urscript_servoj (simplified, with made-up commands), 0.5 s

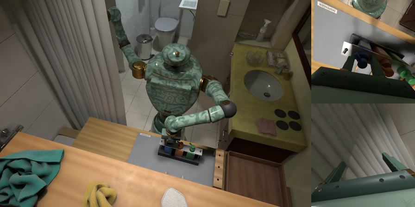R joints 101 140 -13 110 -97 77 14, 108 -548 674, 87 -48 14, -40 -85 -35, 110. L joints 123 23 -117 104 -95 82 -121, 458 85 155, -1 -1 -100, -17 99 0, 43. Torso joints 299. Base. Camera 1043 144 1213, -62 -17 -76, -28 96 2
right: servoj([1.7604, 2.4364, -0.2267, 1.9282, -1.6994, 1.3377, 0.2477])
right: rq_move(0)
left: servoj([2.1399, 0.3993, -2.0350, 1.8210, -1.6530, 1.4291, -2.1150])
left: rq_move(156)
set_torso([0.299])
set_base([0.000, 0.000, 0.0000])

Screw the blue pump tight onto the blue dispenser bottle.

right: servoj([1.7615, 2.4366, -0.2275, 1.9298, -1.6997, 1.3377, 0.2482])
left: servoj([2.2236, 0.4034, -2.0245, 1.8171, -1.5917, 1.4770, -2.1628])
